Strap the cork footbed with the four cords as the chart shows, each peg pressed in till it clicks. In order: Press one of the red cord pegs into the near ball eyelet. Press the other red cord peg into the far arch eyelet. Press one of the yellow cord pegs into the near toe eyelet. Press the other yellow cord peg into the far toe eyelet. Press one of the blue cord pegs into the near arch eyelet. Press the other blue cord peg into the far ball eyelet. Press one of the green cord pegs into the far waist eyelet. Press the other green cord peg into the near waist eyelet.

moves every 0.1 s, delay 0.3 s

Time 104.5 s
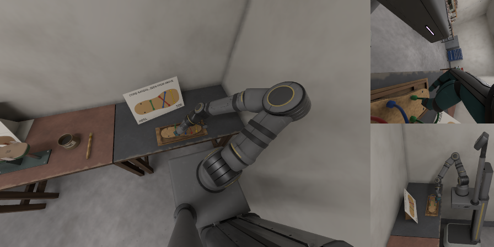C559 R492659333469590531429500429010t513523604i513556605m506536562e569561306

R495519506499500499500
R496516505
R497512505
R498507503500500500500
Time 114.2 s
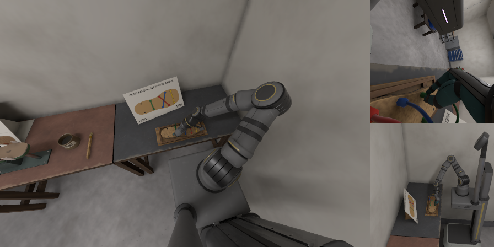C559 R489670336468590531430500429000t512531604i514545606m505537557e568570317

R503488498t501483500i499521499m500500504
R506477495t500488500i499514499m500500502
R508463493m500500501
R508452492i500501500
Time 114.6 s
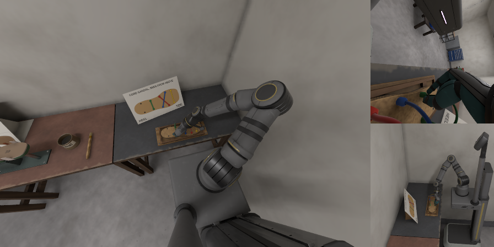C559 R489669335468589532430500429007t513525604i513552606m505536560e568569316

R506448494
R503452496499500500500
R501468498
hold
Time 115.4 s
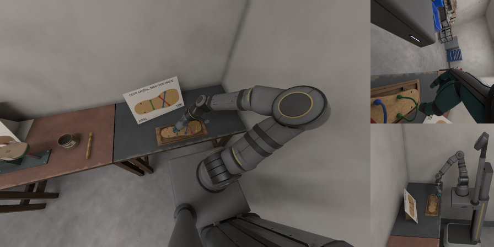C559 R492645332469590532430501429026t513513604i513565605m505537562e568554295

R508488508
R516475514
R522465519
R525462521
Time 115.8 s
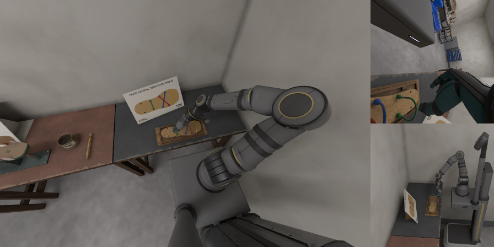C559 R492644332469590531430500429026t513513604i513565605m505537562e568554295

R525462522
R523465521
R516475514
Re497498497
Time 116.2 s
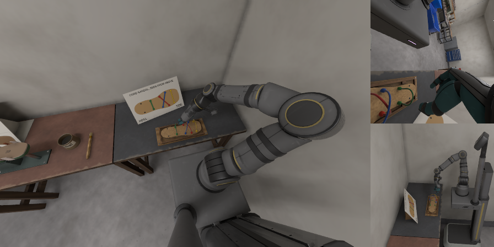C559 R500633339469590532430500429026t513513604i513565605m505537562e568551288

hold
hold
hold
R500500501
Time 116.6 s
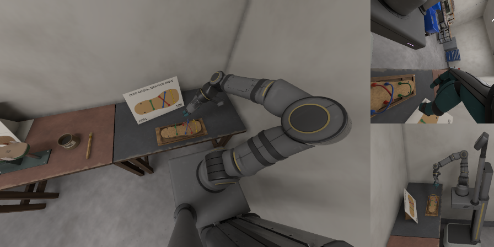C559 R505625343468590531430500429026t513513604i513565605m505537562e568551285

hold
R500500502
hold
hold
R500500501
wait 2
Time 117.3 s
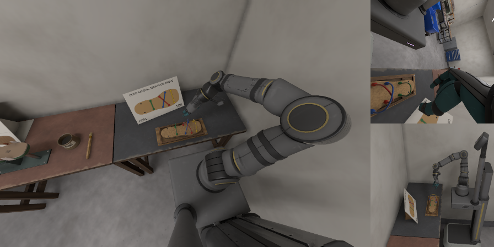C559 R505625343469590531430500429026t513513604i513565605m505537562e567550285

hold
hold
hold
hold
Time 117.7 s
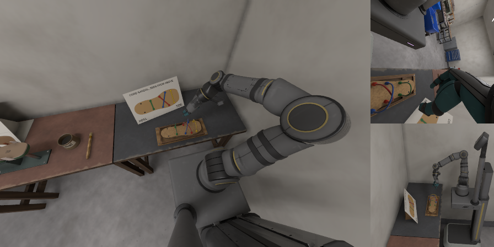C559 R505625344469590531430500429026t513513604i513565605m505537562e567550285

hold
hold
hold
hold
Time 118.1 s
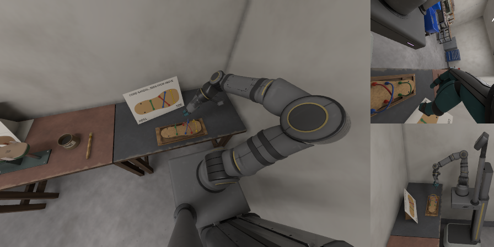C559 R505625344469590531430500429026t513513604i513565605m505537562e567550285

done
